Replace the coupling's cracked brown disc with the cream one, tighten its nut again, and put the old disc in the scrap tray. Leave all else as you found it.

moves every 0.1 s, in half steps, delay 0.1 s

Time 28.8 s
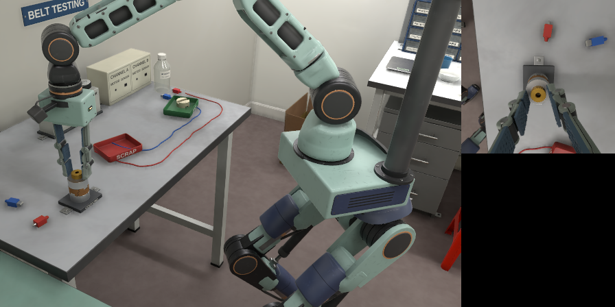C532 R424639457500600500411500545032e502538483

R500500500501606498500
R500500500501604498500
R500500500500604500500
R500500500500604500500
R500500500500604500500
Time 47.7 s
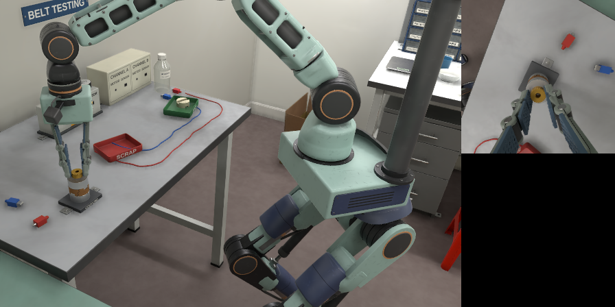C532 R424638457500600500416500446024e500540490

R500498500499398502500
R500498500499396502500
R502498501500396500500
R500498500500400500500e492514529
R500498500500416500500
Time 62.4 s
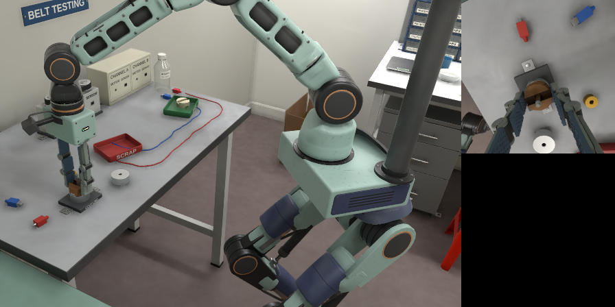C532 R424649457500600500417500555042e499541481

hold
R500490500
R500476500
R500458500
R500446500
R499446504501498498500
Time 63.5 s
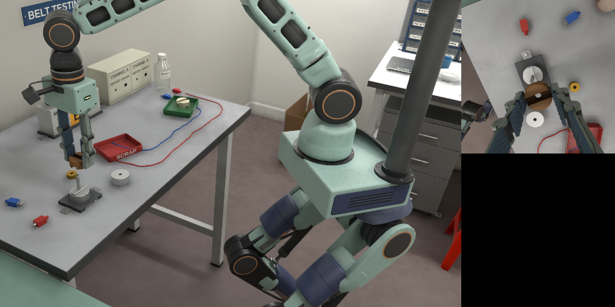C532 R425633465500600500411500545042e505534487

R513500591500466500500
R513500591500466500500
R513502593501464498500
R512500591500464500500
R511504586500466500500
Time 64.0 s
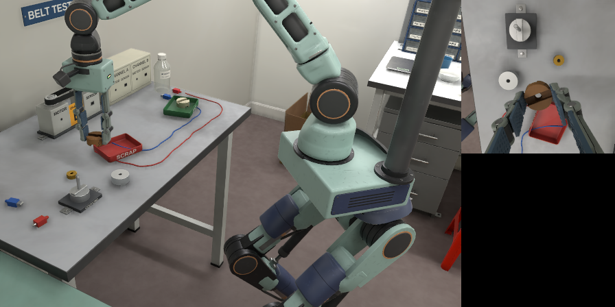C532 R429633490501600500401501513042e510532500

R513510587502466501500
R511522573502470501500
R509532556502478501500
R504532531500488500500
R501526515
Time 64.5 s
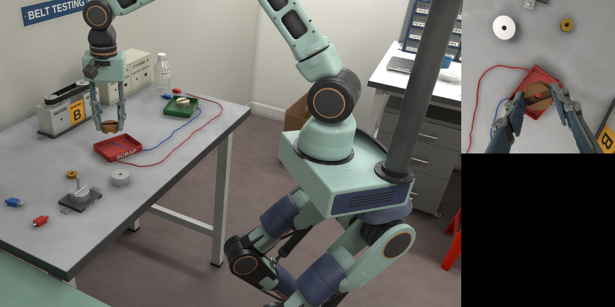C532 R432638509500600500401500486042e511533508

R499512504502498501500
hold
R501498498500500500500
hold
R500502500
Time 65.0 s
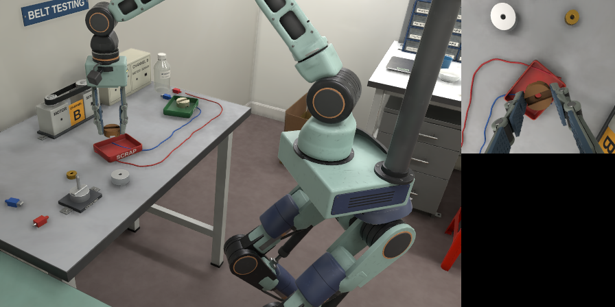C532 R431641510500600500401500485042e510534509

R503506505
R505514510
R508528513
R511540518
R509544516
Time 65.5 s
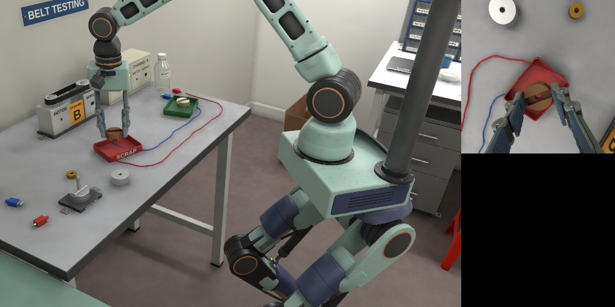C532 R433648514500600500401500485042e510535510

R504540508
R502530501
R502522501
R500516500
R500512500
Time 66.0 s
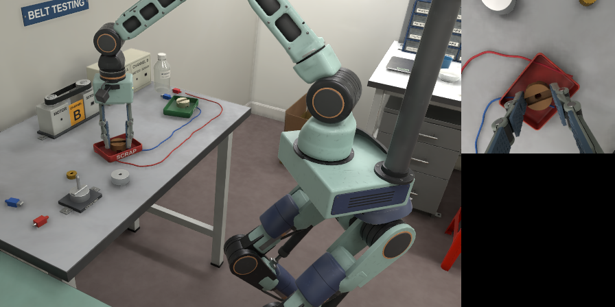C532 R434655514500600500401500485042e507538512

hold
hold
R500502500500500500510
R500502500500500500509
hold
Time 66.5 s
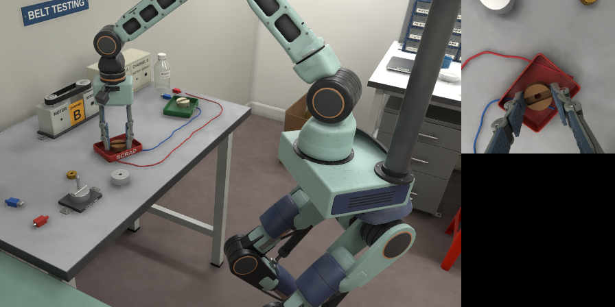C532 R434655514500600500401500485052e507538512

hold
R500494500
R500484500
R501466504
R503446510500504500500
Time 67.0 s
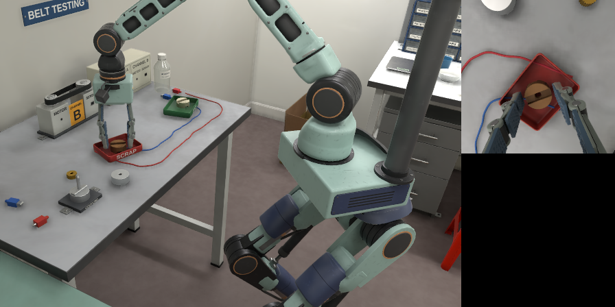C532 R434651514500600500401500485052e509536512

R511440523500510500500
R521448545500518500500
R534468568500526500500
R541484586500532500500
R545496591498534499500
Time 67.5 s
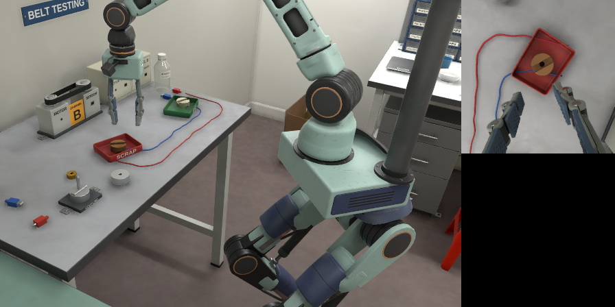C532 R441640529500600500400500504052e517530514

R546502596498536499500
R545502598501536498500
R546502594501536498500
R546502594500536500500
R546500596502536501500e521504532
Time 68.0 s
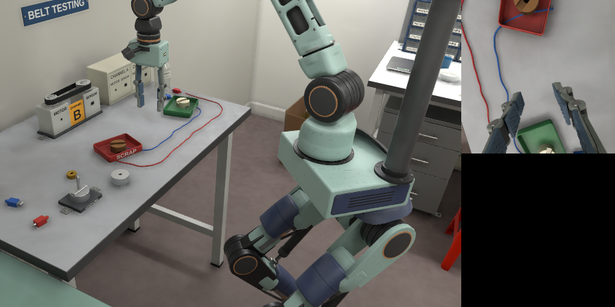C532 R454641555500600499408500538052e523530521

R546502596503536499500
R546502596501536498500
R544502589500534500500
R539502579500530500500
R530500561502524501500
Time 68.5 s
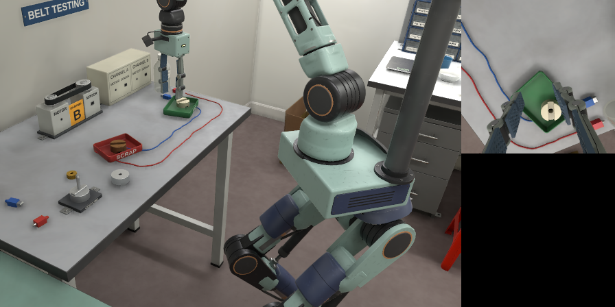C532 R466641579500600499425500566052e527533530

R520502541503516499500
R509502518
R504500508500502500500
hold
hold
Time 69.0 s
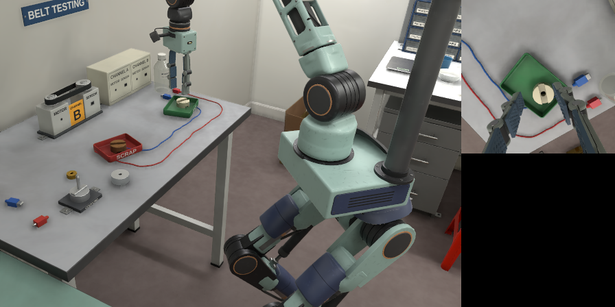C532 R469641585500600500430500571051e528534532

hold
R501508503
R506516508500498500500
R509530516500496500500
R511536518500494500500
R509536516
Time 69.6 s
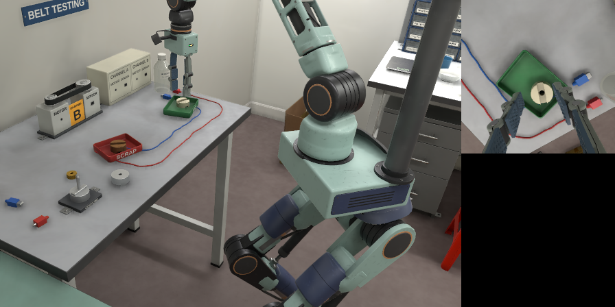C532 R470646587500600500428500570051e527536535

R507528511502496501500
R504522506
R501522503
R500520500
R500516500
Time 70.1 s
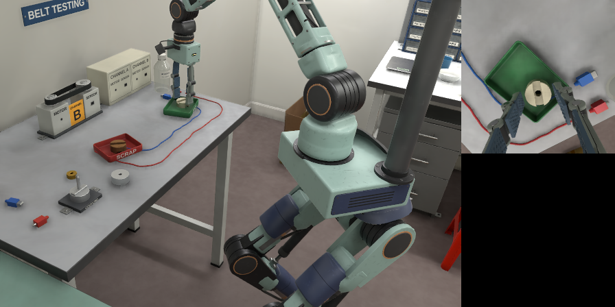C532 R471653590500600500427500568051e526539538

R500510500
R500504500
hold
R500498500500500500486
R500500500
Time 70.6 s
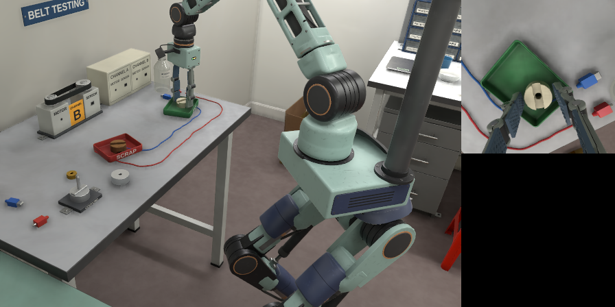C532 R472655589500600500427500568048e526539538

hold
hold
hold
R500500500500500500493
R500500500500500500504
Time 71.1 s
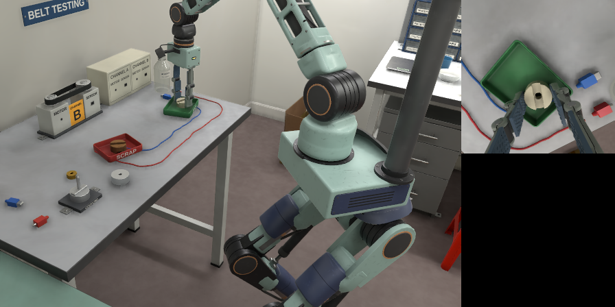C532 R472655589500600500427500568042e526539538

hold
hold
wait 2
R500490500
R500474500
R500450500
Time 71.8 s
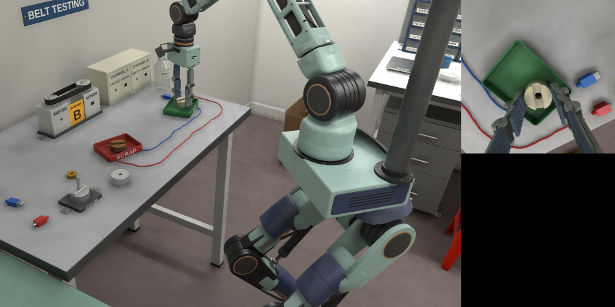C532 R471652589500600500427500568042e526538537

R499432496
R493424483500504500500
R486430466498510499500
R478452442498516499500
R470472420500520500500
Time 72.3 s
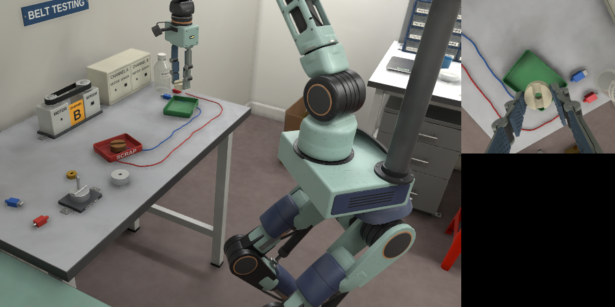C532 R469634582500600500432500573042e529530529

R468490407501522498500
R465498404498522499500
R464500401498524499500
R466500400498524499500
R464500399498524499500
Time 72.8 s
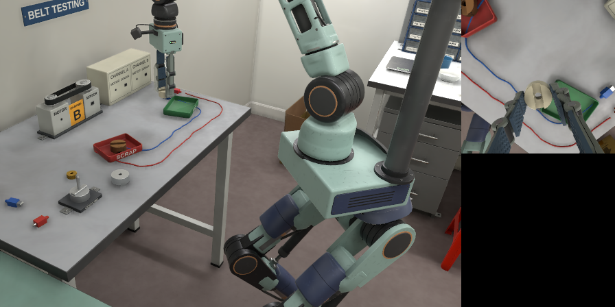C532 R458633552500600500451500587042e527525515

R464500401500524500500
R464500399500526500500
R464500399497526501500
R464500399497524501500
R464498399498524499500
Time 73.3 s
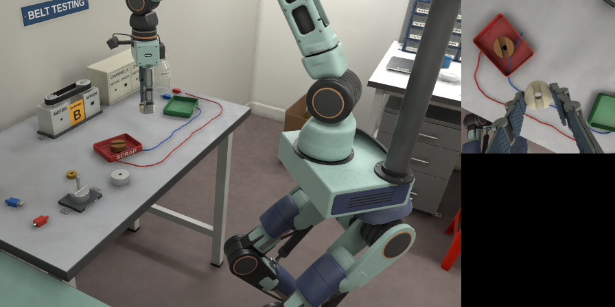C532 R449633528500600500471500596042e523523504

R464498399500524500500
R464500401500524500500
R463500399498526499500
R464502401498526499500
R466502402499524502500
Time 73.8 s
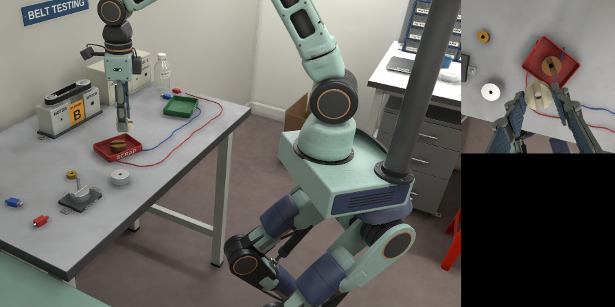C532 R438633497501600500497500600042e517525493

R464500399499524502500
R464500399500524500500e473518468
R464500399498524499500e472520465
R464500399497524501500e472522459
R466500402499524502500e472526457
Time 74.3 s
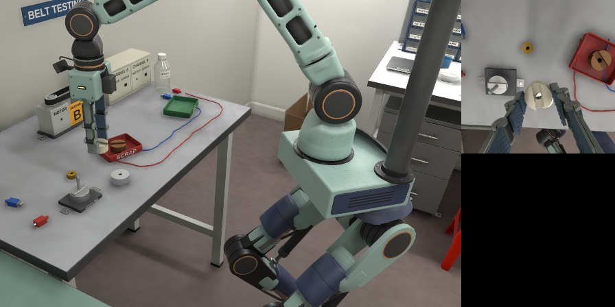C532 R429633472500600500518500598042e509530482

R471506418500522500500
R476512433500518500500
R484516459499514502500
R493518478499510502500
hold
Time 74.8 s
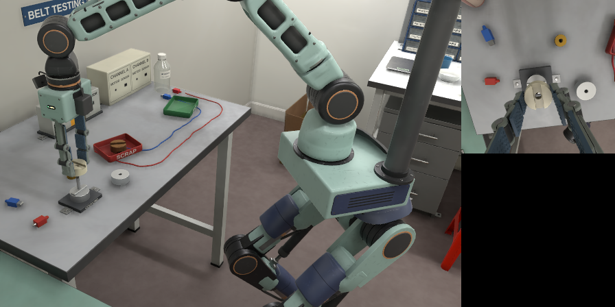C532 R424637457500600500534500594042e504536474

R500504500
hold
R500500500
hold
R501504498
R501508498500502500500
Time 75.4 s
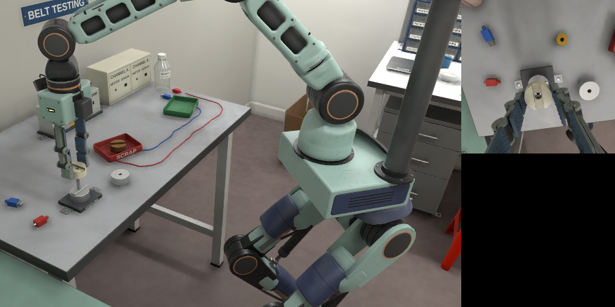C532 R424637457500600500534500594042e504537474

R500512500
R500510500
R500510500
R500510500
R500512500
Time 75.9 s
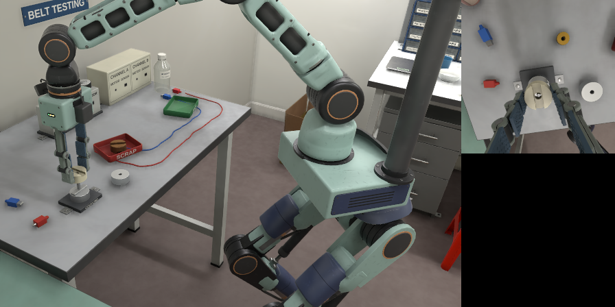C532 R424641457500600500535500594042e503538474

R500510500
R500510500
R502510501
R502510501
R500510500
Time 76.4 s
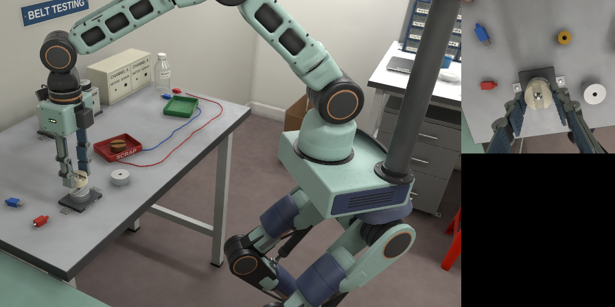C532 R424643457500600500535500594042e502538474

R500510500
R500510500
R499510502
R499512502
R500512500
